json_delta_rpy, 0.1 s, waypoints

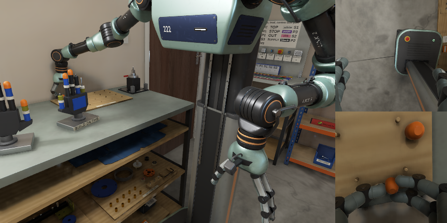R 303 -775 863, 7 -8 -100, 100 4 6, 7, tips 0 -14 129, 12 14 131, -12 5 129. L 151 261 862, 0 0 -100, 0 -100 0, 126, tips 0 75 145, 12 -74 147, -12 -74 147. Base. Camera 542 446 1226, -60 -72 -36, -78 62 4

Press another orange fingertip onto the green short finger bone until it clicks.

{"right": {"position": {"x": 17.9, "y": 24.4, "z": 29.1}, "rotation": {"roll": 0.1, "pitch": -0.4, "yaw": -6.6}, "grip": 0.00, "thumb": {"thumb_x": 0.0, "thumb_y": 10.4, "thumb_z": -6.0}, "index": {"index_x": 0.0, "index_y": -11.8, "index_z": -5.9}, "middle": {"middle_x": 0.0, "middle_y": -5.5, "middle_z": -2.6}}, "left": {"position": {"x": 0.3, "y": 0.1, "z": 0.0}, "rotation": {"roll": -0.2, "pitch": 0.0, "yaw": 0.0}}, "base": {"forward": -0.4, "left": 0.0, "turn_left": 0.0}}
